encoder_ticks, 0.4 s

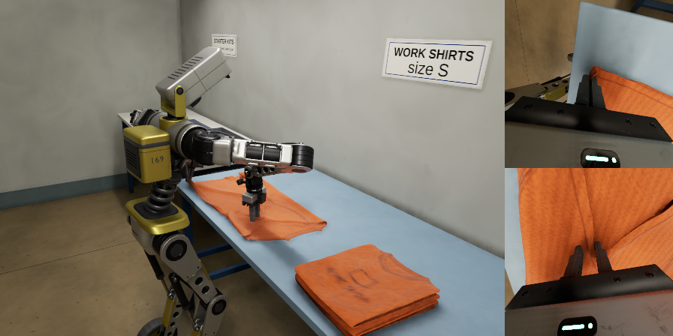R joints 87 43 -121 128 -118 65 -18, 308 -150 17, 6 2 -100, 94 33 7, 23. L joints 48 79 -73 124 78 -85 -51, 261 328 35, -24 3 -97, 96 -12 -24, 3. Torso joints 418. Base. Camera -541 -1208 724, 58 74 -34, 79 -61 2
3038,2541,671,3503,711,2788,1848,23,2590,2943,1213,3459,2935,1081,1463,3,418,0,0,2048

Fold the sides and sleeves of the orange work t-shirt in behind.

3032,2548,665,3513,694,2788,1857,17,2590,2942,1213,3459,2936,1079,1463,0,418,0,0,2048
